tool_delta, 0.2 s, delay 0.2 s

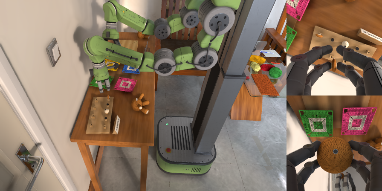R -182 659 1014, -7 92 -40, 98 -2 -22, 46, tips 20 -30 145, 18 32 146, -18 32 146, -18 -30 145. L -188 699 769, 3 100 6, 34 5 -94, 6, tips 18 11 147, 18 -11 146, -18 -12 147, -18 12 147. Base. Camera 1643, 1 70 72, 100 -2 0

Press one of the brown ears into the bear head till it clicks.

R500500500500500500485t498545475i502439456m502439459r502558462 L509472484504502535501t500500500i500500500m500503499r500498500 B500500500
